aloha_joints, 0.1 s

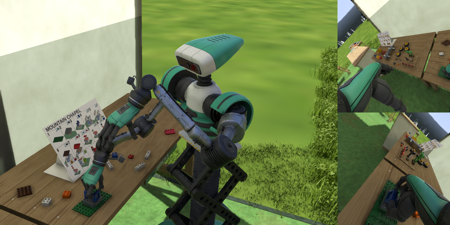R joints 37 12 -37 84 27 -67 2, 564 -25 833, 0 -1 -100, 84 54 0, 16, tips 18 25 106, 18 67 108, 6 46 62, -10 42 56, -22 42 51. L joints 91 44 -44 94 62 -105 35, 543 230 1239, 0 0 -100, -100 0 0, 96, tips 15 12 123, 21 -106 124, 4 -106 125, -13 -107 122, -28 -104 102. Torso joints 285. Base. Camera 889 1122 1798, -47 -77 -43, -86 50 3
[1.580, 0.764, -0.770, 1.649, 1.079, -1.830, 0.615, 1.00, 0.015, 0.012, 0.123, 0.021, -0.106, 0.124, 0.004, -0.106, 0.125, -0.013, -0.107, 0.122, -0.028, -0.104, 0.102, 0.652, 0.218, -0.639, 1.468, 0.469, -1.167, 0.043, 0.17, 0.018, 0.025, 0.106, 0.018, 0.067, 0.108, 0.006, 0.046, 0.062, -0.010, 0.042, 0.056, -0.022, 0.042, 0.051, 0.285, 0.000, 0.000, 0.000]

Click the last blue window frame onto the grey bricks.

[1.580, 0.763, -0.770, 1.647, 1.078, -1.830, 0.614, 1.00, 0.015, 0.012, 0.123, 0.021, -0.106, 0.124, 0.004, -0.106, 0.125, -0.013, -0.107, 0.122, -0.028, -0.104, 0.102, 0.642, 0.218, -0.642, 1.454, 0.466, -1.146, 0.039, 0.01, 0.019, 0.040, 0.101, 0.020, 0.052, 0.101, 0.006, 0.046, 0.062, -0.011, 0.042, 0.057, -0.022, 0.042, 0.051, 0.285, 0.000, 0.000, 0.000]
